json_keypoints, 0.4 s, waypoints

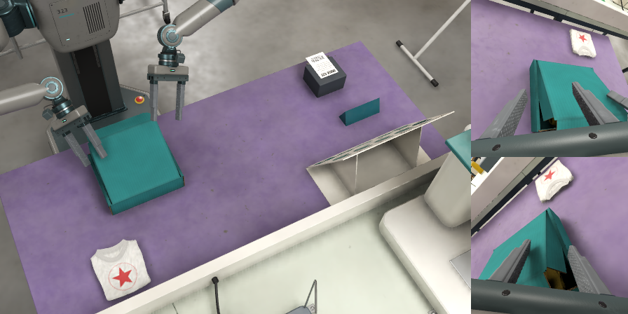R 610 -147 118, 76 18 -63, -36 -69 -63, 71. L 612 112 194, 61 -36 -70, 1 -88 47, 84. Base. Camera 1698 -226 1669, -48 27 -84, 45 89 2
{"right": {"points": [519.4, -167.6, 193.5, 626.6, -115.2, 146.5, 594.1, -177.8, 89.7]}, "left": {"points": [538.3, 155.7, 278.6, 612.5, 66.0, 218.8, 611.0, 158.1, 169.8]}, "base": [0.0, 0.0, 0.000]}

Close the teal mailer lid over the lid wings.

{"right": {"points": [520.7, -167.3, 194.7, 627.3, -115.3, 146.0, 594.1, -177.9, 90.1]}, "left": {"points": [547.2, 158.6, 292.9, 593.8, 57.8, 222.1, 617.9, 155.5, 181.9]}, "base": [0.1, 0.2, 0.000]}
